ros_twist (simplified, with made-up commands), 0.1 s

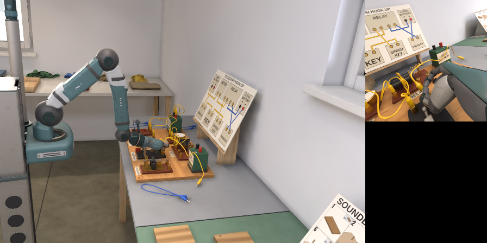R 591 -11 72, 68 50 -53, 59 -81 0, 0, tips 18 40 105, 21 51 106, 7 46 59. Base. Camera 38 -1443 755, 39 86 -33, 92 -39 7

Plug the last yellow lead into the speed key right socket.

twist: {linear: {x: -0.003, y: -0.001, z: 0.007}, angular: {x: -0.16, y: 0.21, z: 0.09}}
gripper: {position: 0.000}
thumb: {thumb_x: 0.002, thumb_y: -0.043, thumb_z: 0.007}
index: {index_x: 0.004, index_y: 0.052, index_z: 0.007}
middle: {middle_x: 0.000, middle_y: -0.019, middle_z: 0.040}
cmd_vel: {linear: {x: 0.000, y: 0.000}, angular: {z: 0.00}}
